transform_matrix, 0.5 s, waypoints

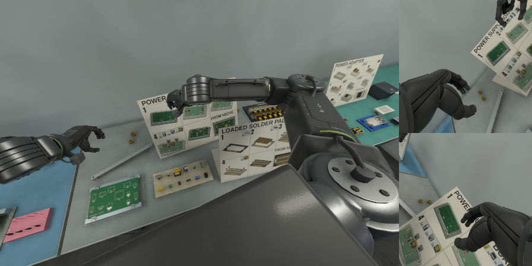R 512 -93 1102, 16 5 -99, 93 34 17, 33, tips 13 17 104, 20 62 106, 6 62 106, -8 34 55, -18 33 50. L 468 199 1103, 16 -7 -98, -93 34 -17, 32, tips 12 -17 104, 20 -62 105, 5 -62 105, -8 -34 56, -18 -33 50. Base. Camera 120 -26 1499, 52 -23 -83, -40 -92 0
right matrix: -0.341 0.926 0.164 0.512 0.940 0.337 0.054 -0.093 -0.005 0.172 -0.985 1.102; gripper: 0.033; thumb: 0.013 0.017 0.104; index: 0.020 0.062 0.106; middle: 0.006 0.062 0.106; ring: -0.008 0.034 0.055; little: -0.018 0.033 0.050
left matrix: -0.342 -0.926 0.160 0.468 -0.940 0.335 -0.066 0.199 0.007 -0.173 -0.985 1.103; gripper: 0.032; thumb: 0.012 -0.017 0.104; index: 0.020 -0.062 0.105; middle: 0.005 -0.062 0.105; ring: -0.008 -0.034 0.056; little: -0.018 -0.033 0.050
base: 0.000 0.000 0.000

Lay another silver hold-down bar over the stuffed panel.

right matrix: -0.341 0.925 0.165 0.512 0.940 0.337 0.055 -0.093 -0.004 0.174 -0.985 1.102; index: 0.020 0.063 0.106; ring: -0.009 0.034 0.055
left matrix: -0.342 -0.926 0.161 0.467 -0.940 0.336 -0.064 0.198 0.006 -0.173 -0.985 1.103; thumb: 0.013 -0.017 0.104; index: 0.020 -0.061 0.105; middle: 0.005 -0.061 0.105; ring: -0.009 -0.034 0.056; little: -0.018 -0.033 0.049
base: -0.013 0.103 0.062
